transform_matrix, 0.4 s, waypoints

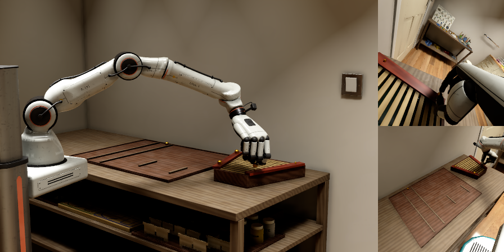R 492 -657 903, 0 0 -100, -46 -89 0, 2, tips 24 49 155, 26 81 157, 9 62 96, -14 59 85, -30 57 77. Base. Camera -1376 -1373 1414, 87 46 -18, 47 -88 0
matrix: 0.887 -0.462 -0.002 0.492 -0.462 -0.887 0.001 -0.657 -0.003 0.000 -1.000 0.903; gripper: 0.002; thumb: 0.024 0.049 0.155; index: 0.026 0.081 0.157; middle: 0.009 0.062 0.096; ring: -0.014 0.059 0.085; little: -0.030 0.057 0.077
base: 0.000 0.000 0.000

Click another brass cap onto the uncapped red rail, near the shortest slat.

matrix: 0.883 -0.470 -0.011 0.492 -0.470 -0.883 -0.001 -0.655 -0.009 0.006 -1.000 0.895; gripper: 0.000; thumb: 0.024 0.052 0.154; index: 0.027 0.078 0.155
